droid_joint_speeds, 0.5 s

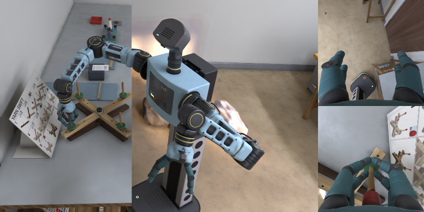R joints 101 61 -115 99 -84 71 -103, 481 -292 135, 1 8 -100, 75 -66 -4, 0, tips 19 -5 131, 19 7 131, -19 13 131, -19 -12 131. L joints 136 91 -94 114 -97 110 -23, 402 471 435, 42 24 -88, 73 -67 16, 112, tips 19 66 131, 19 -66 131, -19 -66 131, -19 66 131. Torso joints 752. Base. Camera 810 906 1196, -48 -63 -61, -83 56 7

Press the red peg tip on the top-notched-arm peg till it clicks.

[-0.06, -0.03, -0.01, -0.05, 0.01, -0.04, -0.03, 1.00, 0.000, -0.002, 0.001, 0.000, 0.000, 0.000, 0.000, 0.000, 0.000, 0.000, 0.000, 0.000, 0.00, 0.00, 0.00, 0.00, 0.00, 0.00, 0.00, 0.00, 0.000, 0.000, 0.000, 0.000, 0.000, 0.000, 0.000, 0.000, 0.000, 0.000, 0.000, 0.000, 0.000, 0.000, 0.000, 0.000]
